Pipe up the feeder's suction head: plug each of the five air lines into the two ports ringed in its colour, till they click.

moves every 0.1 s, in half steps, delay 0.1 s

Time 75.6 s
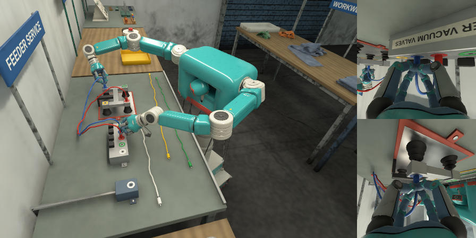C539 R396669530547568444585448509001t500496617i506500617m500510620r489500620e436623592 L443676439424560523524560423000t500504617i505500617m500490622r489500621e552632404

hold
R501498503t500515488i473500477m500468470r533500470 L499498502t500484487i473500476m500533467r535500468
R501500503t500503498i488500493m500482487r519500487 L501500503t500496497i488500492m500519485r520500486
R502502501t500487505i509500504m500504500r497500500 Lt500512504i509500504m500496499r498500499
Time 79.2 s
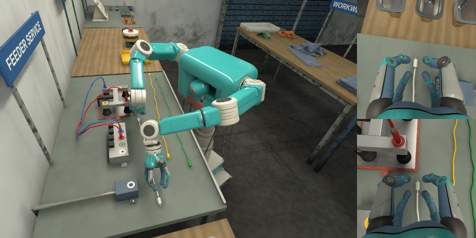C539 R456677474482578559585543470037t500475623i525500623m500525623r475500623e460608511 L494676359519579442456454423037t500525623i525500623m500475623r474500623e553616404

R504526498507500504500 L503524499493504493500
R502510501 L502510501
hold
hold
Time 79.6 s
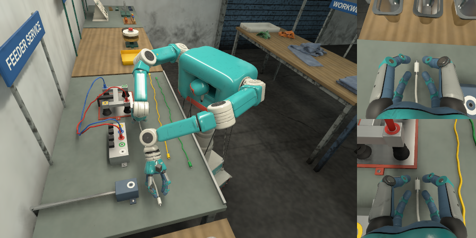C539 R457684473479573565583549472037t500475623i525500623m500525623r475500623e464615505 L494683357522573435449452428037t500525623i525500623m500475623r474500623e550621405

hold
R502502504 L502502501
R503508507 L503508499500502500500
R502518508500498500500 L503520499500504500500
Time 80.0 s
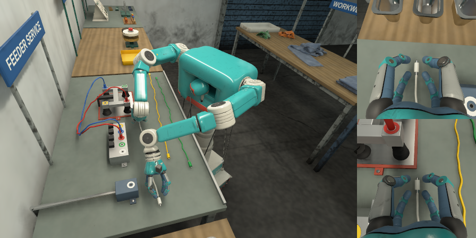C539 R457685474479573565583549472037t500475623i525500623m500525623r475500623e464615505 L494683357522573436449452428037t500525623i525500623m500475623r474500623e550621405

R502526508500496500500 L503530499499504502500
R503532507 L503536499
R502530504 L503534499500502500500
R502522501 L502524501
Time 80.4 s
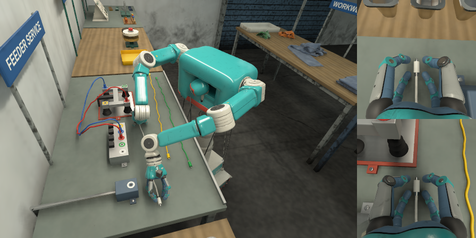C539 R457691475478573565583549474036t500475623i525500623m500524622r477500622e463618505 L494691357520573435448451430037t500525623i525500623m500475623r474500623e551624405

R501522503t500503500i497500500m500500502r499500502 L499516502t500497500i497500500m500502500r503500500
R499520502t500507497i489500496m500496499r505500499 L499516502t500492497i490500496m500508497r509500497
R499520502t500515493i478500489m500486494r514500493 L499516502t500483492i477500489m500519491r519500491
R502518501t500518491i474500485m500482490r518500490 Lt500475486i467500479m500529482r529500482
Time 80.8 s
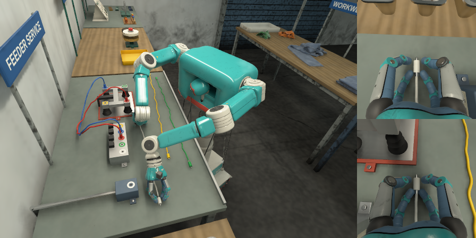C539 R458692474478574564583548473021t500479622i519500622m500514619r486500619e464620505 L494693357520573435448451430023t500520622i520500621m500484620r483500620e550627405

Rt500515493i480500488m500484491r517500490 L501508503t500478486i471500479m500528480r528500480
R500516500t500509496i486500493m500483490r518500489 Lt500485491i479500485m500527480r529500479
Rt500506497i486500493m500481488r521500487 L501508503i479500486m500528478r530500476
R500518500t500507497i484500492m500479487r522500486 Lt500486491i478500484m500529476r531500474
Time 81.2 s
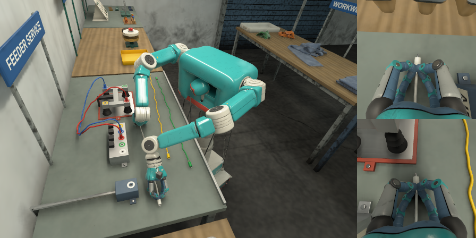C539 R458693474478574564583549473005t500493616i507500615m500512619r488500619e464620505 L494693358519573435448451430003t500506615i505500614m500490618r487500619e550627405

Rt500508496i483500490m500478485r523500484 L499510502t500485490i477500482m500530474r533500472
Rt500509495i481500489m500477484r525500483 Lt500484488i475500480m500531472r534500470
Rt500510494i480500487m500475482r526500481 Lt500483487i474500478m500532470r534500468
Rt500511493i479500486m500474481r527500480 Lt500482486i474500477m500533469r535500467
Rt500512492i478500485m500473479r528500478
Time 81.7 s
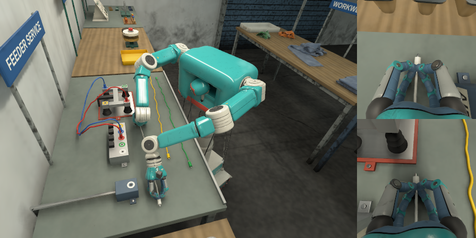C539 R458692474478573564583549473004t500494617i507500616m500511620r488500620e465621504 L494693358520573434448451430002t500505616i505500615m500490619r488500620e549627406

Ri477500484m500472478r529500477 Li473500477
Rt500513491i476500483m500471477r530500476
Rt500514490i475500482m500470476r531500475 Lm500533468
Rt500515489i474500480m500470474r532500473e492518504 Li473500476r536500466
Ri473500479m500469473r533500472e487524508
Rt500516488i472500478m500468472r533500471e486530507
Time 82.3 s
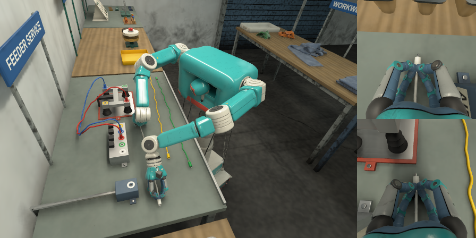C539 R458692474477573565583549473003t500494617i507500616m500511620r488500620e464622504 L494693358520573434448451430002t500505616i505500616m500490620r488500621e549627406

R500516500t500517487i472500477m500467471r534500470 L499508502
R502512497t500517486i471500475m500466469r535500468 L499506504
R504498486t500518485i470500474m500466468r536500467 L496498509
R507482478497500498500t500518485i469500473m500465467r536500466 L495486516503498502500
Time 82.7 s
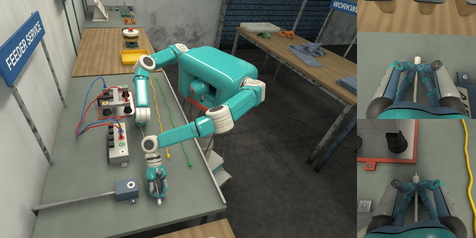C539 R458692473478573565583549474001t500496616i506500616m500510620r489500620e463624505 L494693358520573434448451430001t500505616i505500616m500490620r488500621e550627405

R507466476488504499500i471500475 L495474518508494510500t500482485m500534467
R507452476478506500500t500514489i474500479m500469472r533500471 L498464518512488518500
R507448476473508501500t500510493i479500486m500474479r527500479 L496462517517484521500r536500465
R500450474470510502500 L495462511518482524500
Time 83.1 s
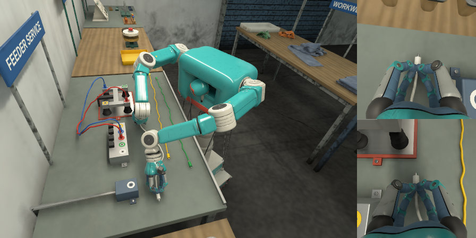C539 R460685467480580557582545466001t500496616i506500616m500510621r489500621e464620505 L493688362517579441457452423001t500505616i505500616m500490620r488500621e551623404

R498454470468510501500 L494464508519482525500t500481485
R499456468469510499500i478500484r528500479 L494464508519482525500
R498458467469510499500t500511492 L494462508518482527500
R496460466470510502500 L493462507518482527500i472500475
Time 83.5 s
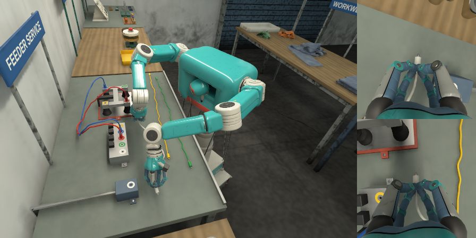C539 R459676460484591539579535450002t500495617i506500618m500510621r489500621e460611510 L491681364508589455477458412001t500505617i505500616m500490620r488500621e556619401

R495462463470510502500m500473479 L491462503519482525500
R495466461468510501500t500512492r528500478 L489464502519482525500m500534466e519484493
R492468461468510501500 L489466502517482525500
R493470460470508502500 L489466502517482525500i472500474r537500464
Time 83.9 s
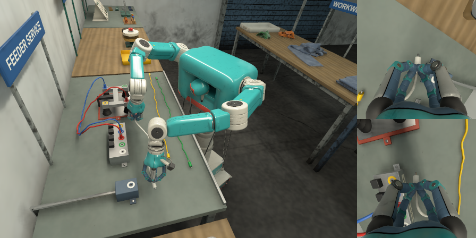C539 R458668451485597517575522437001t500495617i506500618m500510621r489500621e459605513 L488673365496595468498468405001t500505617i505500616m500490620r488500621e561615399

R494472458471508500500i477500483m500473478r529500478 L487468501519482525500
R493472457468510501500 L486468500519482525500
R493474457468510501500 L483468501519482525500
R494476458468510501500 L483468501518482527500
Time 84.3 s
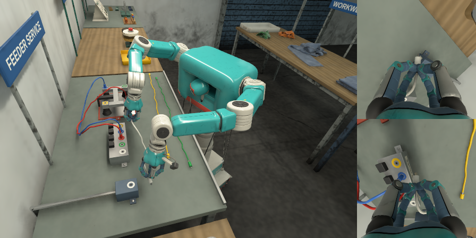C539 R456663441486599496570507429001t500496618i506500618m500510621r489500621e457602515 L484667365481596480516483403001t500505617i505500616m500490620r488500621e564614397

R494478455468510501500 L481470500518482527500
R492480454470510502500 L481472500518482524500
R492482454470510502500 L478474500518482524500
R493486452468508501500 L476476501518482527500
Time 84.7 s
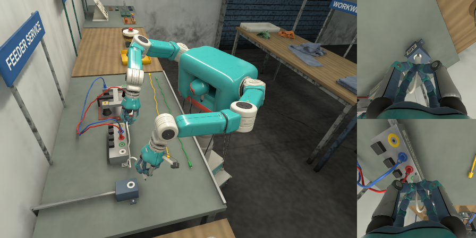C539 R455659430484595474564490424001t500496618i506500618m500510621r489500621e457602516 L479661365465593490531501405001t500505617i505500616m500490620r488500621e566614396

R493490452468508501500 L474484500518482527500
R492494451470510502500 L469492499519482525500
R493504452470510502500 L474506500519484525500
R492512454470510502500 L478518500517484525500
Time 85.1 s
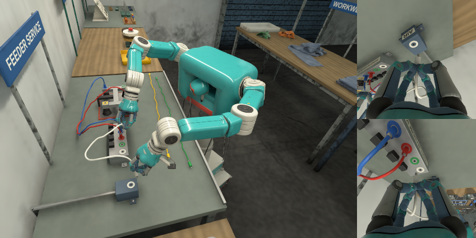C539 R453657420482588456560475424001t500496618i506500618m500510621r489500621e457603516 L473658365450587496541519411001t500505617i505500616m500490620r488500621e567617395

R498520463474506500500i477500482e486552496 L488524499516484523500
R503524473478504500500m500472478e473592501 L494522501512486518500
R503526481482504502500t500513490i476500481m500471477r530500476 L497520501511488517500
R494524487480508501500t500512491i477500482m500472478r529500477e487640501 L499518502511490517500
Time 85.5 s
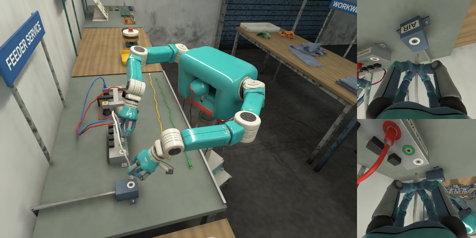C539 R453662410479577440555458428001t500496618i506500618m500510621r489500621e454615515 L469664365436577499547538420001t500505617i505500616m500490620r488500621e571623392

R496532492477508502500e496676507 L502522501514488519500
R483542501476512501500t500515489i474500478m500469473r532500473e506660513 L500522500514488519500
R487530501484508502500t500518486i471500473m500466468r535500468e509584511 L499518502508492513500
R500512500t500514489i475500479m500470474r531500474e507532504 L503508502
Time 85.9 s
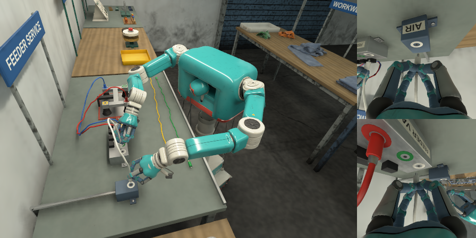C539 R451669408476567430551447432001t500496618i506500618m500510621r489500621e453644516 L469669365426568500547552429001t500505617i505500616m500490620r488500621e576629390

R503502502497502501500t500512491i477500482m500472478r529500477
hold
R502498501
hold
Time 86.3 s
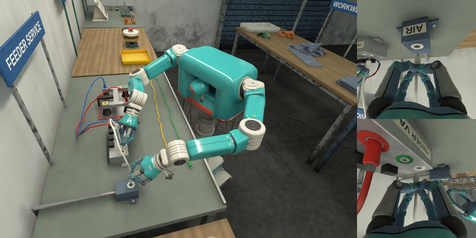C539 R451670408475565429551446433001t500496618i506500618m500510621r489500621e454648517 L469670365425567500547553429001t500505617i505500616m500490620r488500621e577630390

hold
R504498501504500498500 L500502500504500501500
R507500500508498496500 L500510500510500499500
R508500498509498494500 L500514500512500501500
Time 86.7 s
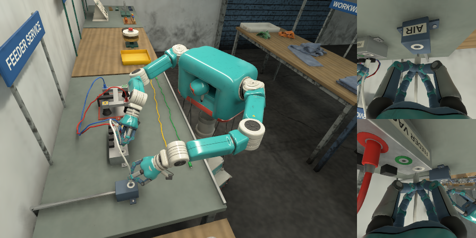C539 R451670408475567430550447432001t500496618i506500618m500510621r489500621e454648516 L469670365425567501547554430001t500505617i505500616m500490620r488500621e577630390

R506502499509500494500 L500512500511500502500
R504506501 L502512501507500500500
R503510502 L502512501
R501512503 L501512503
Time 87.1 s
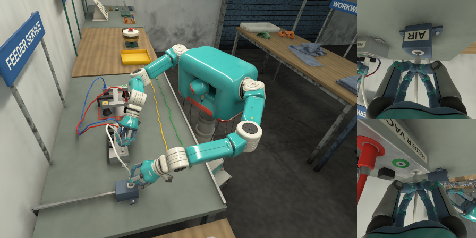C539 R453672407478571434549449429001t500496618i506500618m500510621r489500621e456646514 L469674365425566506547559434001t500505617i505500616m500490620r488500621e575633390

R502514501 L502512501
R500520500t500515488i473500478m500469473r532500473 L502520501
R500526500t500518485i470500473m500466468r535500468 L502526501
R500528500t500520482i468500468m500464463r538500462 L500528500
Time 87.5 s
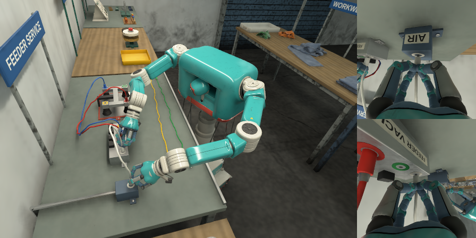C539 R453673407477570432549448430001t500496618i506500618m500510621r489500621e456648515 L469675365424565505547559434001t500505617i505500616m500490620r488500621e575635391

R500532500r538500463 L500530500
Rt500520483 L500532500501500496500
R498532499
hold
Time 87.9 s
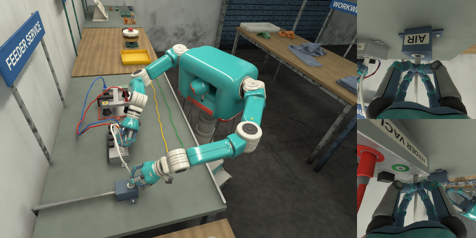C539 R453673408477569432550448431001t500496618i506500618m500510621r489500621e456649515 L469675365424564505546559434001t500505617i505500616m500490620r488500621e575636391

R498530499 L500528500
R498522499 L500522500
R498516499 L500514500
R498514499 L500512500
hold
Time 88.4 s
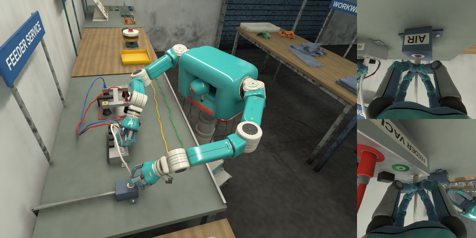C539 R453673408477570432549448430001t500496618i506500618m500510621r489500621e456649515 L469675365424565505546559434001t500505617i505500616m500490620r488500621e575635390

hold
hold
R500514500
R500516500 L500516500
R500524500 L500524500
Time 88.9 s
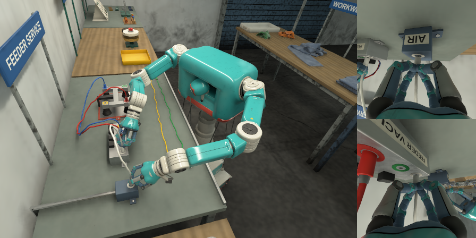C539 R453673408477570432549448430001t500496618i506500618m500510621r489500621e456648515 L469675365424565505547559434001t500505617i505500616m500490620r488500621e575635390

R500532500 L500532500
R500536500 L500536500
R498538499 L500538500
hold
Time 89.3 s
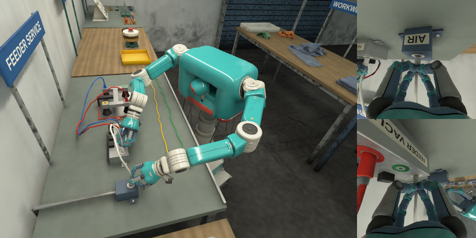C539 R453673408477569431550448431001t500496618i506500618m500510621r489500621e456649515 L469675365423564505546559434001t500505617i505500616m500490620r488500621e575636391

R499530497 L500526500
R500516500 L503514499
R500508500 L503506499
R500506500
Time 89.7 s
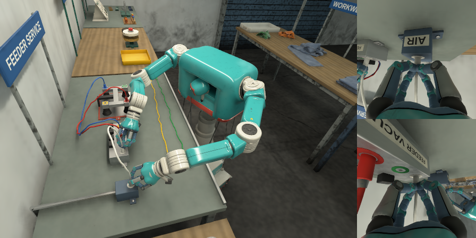C539 R453674407477570432549448430001t500496618i505500618m500510621r489500621e456649515 L469676365424565505546559434001t500505617i505500616m500490620r488500621e575636391

L502506501
hold
hold
R500500500 L502500501
R500496500 L502494501
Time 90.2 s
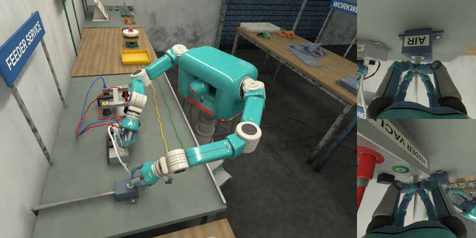C539 R453674407478571433549449429001t500496618i505500618m500510621r489500621e456649515 L469676365425566505547559434001t500505617i505500616m500490620r488500621e575635391

R502494501
R502494501t500518485i470500472m500465467r536500466
Rt500513490i475500480m500471476r531500475 L502494501
Rt500512491i477500482m500472477r529500477
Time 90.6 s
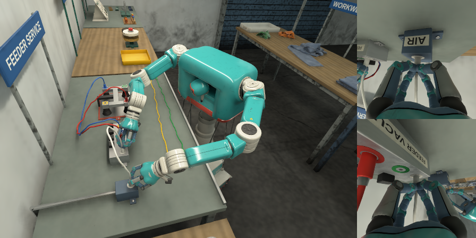C539 R452674407478571434549449429001t500496618i505500618m500510621r489500621e456648515 L469676365425566505547559434001t500505617i505500616m500490620r488500621e575635390

Rt500515488i473500477m500469472r533500472
Rt500518485i470500473m500466468r535500467
Rt500519484i470500471m500465466r536500465 Li472500475r536500465
R502498501t500511491i478500482m500473477r528500477 L502496501t500489492i480500485m500526478r529500477
R502500501t500495501i498500498m500493494r508500494 L502500501t500504502i499500500m500506495r509500494
Rt500483505i515500504m500510501r490500501 Lt500516506i516500506m500489502r492500501
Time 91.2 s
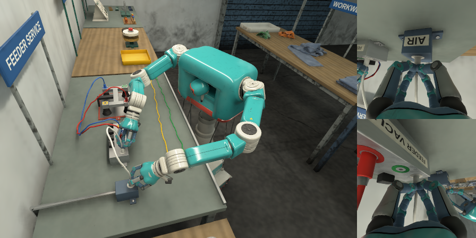C539 R452674407478571434549449429001t500496618i506500618m500510621r489500621e456648515 L469676365425566505547559434001t500505617i505500616m500490620r488500621e575635391

Rt500487505i513500505m500509502r492500502 L503498502i515500507m500489503r491500502
R504486508t500485503i517500504m500516502r485500502 L509486501t500515503i518500505m500483503r486500502
R507472514t500491501m500512501 L514474500t500508501m500489502
R508458524500496500500m500506501r493500501 L525458502m500494501r495500501
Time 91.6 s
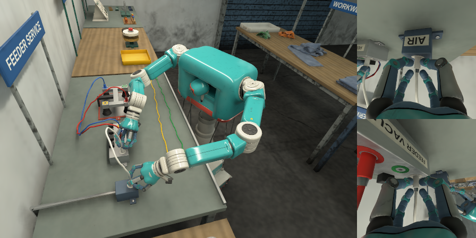C539 R453674407478571433549449429022t500482622i516500622m500517622r483500622e456648515 L469676365425566505547559434023t500519622i517500622m500482622r481500622e576634390

R511444531500492500500r498500500 L535444502m500499500r499500500
R511432534500490500500r501500500 L544434503
R514426533500486500500m500499500r501500500 L549428506
R512424532501484498500e476460518 L550430511
